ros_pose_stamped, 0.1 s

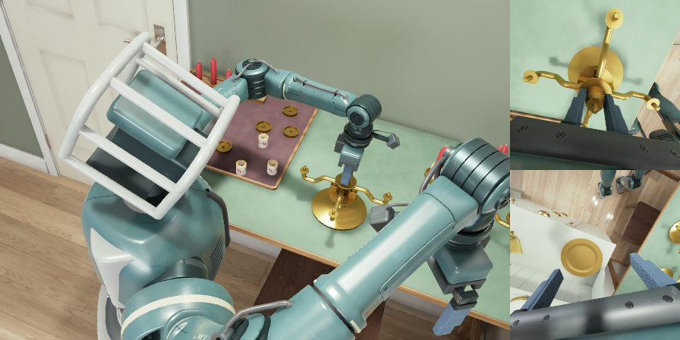R 372 -305 473, 0 0 -100, 0 100 0, 110. L 506 206 135, 0 1 -100, -56 -83 -1, 29. Base. Camera 58 -603 1040, 17 68 -71, 98 -20 4
right_pose: {position: {x: 0.3719, y: -0.3046, z: 0.4726}, orientation: {x: 0.000, y: -1.000, z: 0.000, w: 0.000}}
right_gripper: {position: 0.1100}
left_pose: {position: {x: 0.5058, y: 0.2062, z: 0.1352}, orientation: {x: -0.956, y: 0.292, z: 0.002, w: 0.005}}
left_gripper: {position: 0.0294}
base: {forward: 0.0000, left: 0.0000, turn_left: 0.000}

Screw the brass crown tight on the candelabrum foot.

right_pose: {position: {x: 0.3716, y: -0.3047, z: 0.4727}, orientation: {x: 0.000, y: -1.000, z: 0.000, w: 0.000}}
left_pose: {position: {x: 0.5057, y: 0.2064, z: 0.1365}, orientation: {x: -0.956, y: 0.292, z: 0.002, w: 0.005}}
left_gripper: {position: 0.0404}
